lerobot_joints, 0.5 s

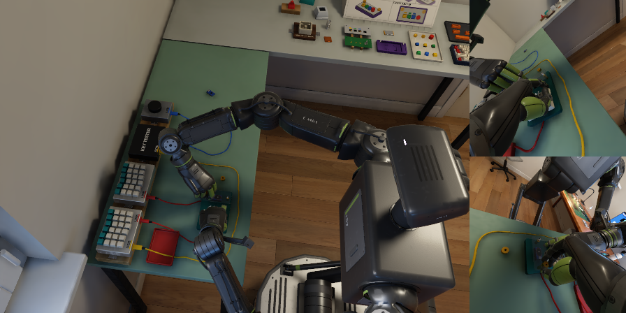R joints 86 25 -99 52 128 -101 -122, 498 -174 48, -4 4 -100, -85 52 6, 6, tips 16 37 123, 23 60 125, 5 57 124, -10 42 56, -22 42 51. L joints 44 11 -49 92 64 -75 -31, 439 -76 12, 1 -11 -99, -7 99 -11, 0, tips 33 -78 94, 29 -110 121, 6 -40 64, -10 -38 59, -22 -38 55. Torso joints 407. Base. Camera 379 390 1140, 3 -55 -84, -99 -12 4
{"right_j1.pos": 86.0, "right_j2.pos": 24.9, "right_j3.pos": -98.9, "right_j4.pos": 51.6, "right_j5.pos": 128.2, "right_j6.pos": -100.6, "right_j7.pos": -121.9, "right_grip.pos": 6, "right_thumb_x.pos": 15.6, "right_thumb_y.pos": 37.3, "right_thumb_z.pos": 123.5, "right_index_x.pos": 23.1, "right_index_y.pos": 60.1, "right_index_z.pos": 124.6, "right_middle_x.pos": 5.5, "right_middle_y.pos": 56.5, "right_middle_z.pos": 124.1, "right_ring_x.pos": -9.8, "right_ring_y.pos": 42.3, "right_ring_z.pos": 56.0, "right_little_x.pos": -21.7, "right_little_y.pos": 41.7, "right_little_z.pos": 50.6, "left_j1.pos": 44.4, "left_j2.pos": 11.3, "left_j3.pos": -49.1, "left_j4.pos": 91.8, "left_j5.pos": 64.4, "left_j6.pos": -74.5, "left_j7.pos": -30.9, "left_grip.pos": 0, "left_thumb_x.pos": 33.1, "left_thumb_y.pos": -78.1, "left_thumb_z.pos": 94.4, "left_index_x.pos": 29.0, "left_index_y.pos": -109.6, "left_index_z.pos": 121.4, "left_middle_x.pos": 5.7, "left_middle_y.pos": -40.1, "left_middle_z.pos": 64.4, "left_ring_x.pos": -10.1, "left_ring_y.pos": -37.7, "left_ring_z.pos": 58.6, "left_little_x.pos": -22.2, "left_little_y.pos": -37.8, "left_little_z.pos": 54.5, "t1.pos": 406.6, "forward.pos": 0.0, "left.pos": 0.0, "turn_left.pos": 0.0}

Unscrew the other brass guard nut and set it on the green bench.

{"right_j1.pos": 89.3, "right_j2.pos": 13.4, "right_j3.pos": -106.3, "right_j4.pos": 45.8, "right_j5.pos": 117.4, "right_j6.pos": -114.7, "right_j7.pos": -155.7, "right_grip.pos": 0, "right_thumb_x.pos": 15.8, "right_thumb_y.pos": 51.6, "right_thumb_z.pos": 118.6, "right_index_x.pos": 21.9, "right_index_y.pos": 53.7, "right_index_z.pos": 122.5, "right_middle_x.pos": 6.3, "right_middle_y.pos": 51.5, "right_middle_z.pos": 122.1, "right_ring_x.pos": -10.0, "right_ring_y.pos": 42.6, "right_ring_z.pos": 56.0, "right_little_x.pos": -21.0, "right_little_y.pos": 40.8, "right_little_z.pos": 51.1, "left_j1.pos": 45.0, "left_j2.pos": 11.0, "left_j3.pos": -50.4, "left_j4.pos": 91.2, "left_j5.pos": 62.8, "left_j6.pos": -76.0, "left_j7.pos": -29.9, "left_grip.pos": 0, "left_thumb_x.pos": 33.0, "left_thumb_y.pos": -78.9, "left_thumb_z.pos": 94.5, "left_index_x.pos": 26.9, "left_index_y.pos": -95.1, "left_index_z.pos": 126.1, "left_middle_x.pos": 5.7, "left_middle_y.pos": -40.1, "left_middle_z.pos": 64.4, "left_ring_x.pos": -10.2, "left_ring_y.pos": -37.6, "left_ring_z.pos": 58.9, "left_little_x.pos": -22.0, "left_little_y.pos": -37.9, "left_little_z.pos": 54.4, "t1.pos": 403.2, "forward.pos": 0.0, "left.pos": 0.0, "turn_left.pos": 0.0}
